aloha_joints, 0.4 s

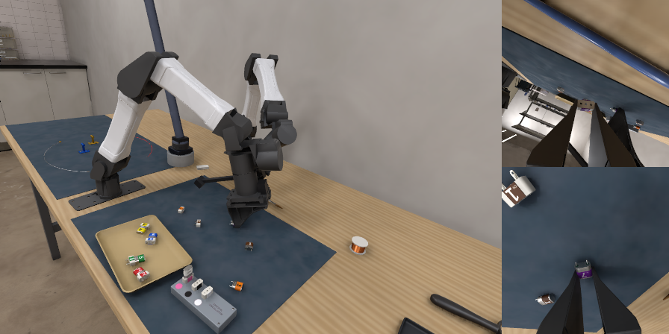R joints 24 28 94 44 89 -4, 429 -137 13, 23 12 -97, -47 88 0, 18. L joints 36 22 105 24 45 -35, 342 -29 44, -14 -77 -62, 97 1 -24, 21. Camera 813 -586 439, -57 71 -41, 76 65 8
[0.621, 0.391, 1.836, 0.416, 0.781, -0.610, 0.28, 0.416, 0.488, 1.636, 0.761, 1.551, -0.069, 0.24]

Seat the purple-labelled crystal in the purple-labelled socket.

[0.598, 0.404, 1.794, 0.412, 0.756, -0.522, 0.15, 0.420, 0.406, 1.689, 0.716, 1.566, -0.137, 0.10]
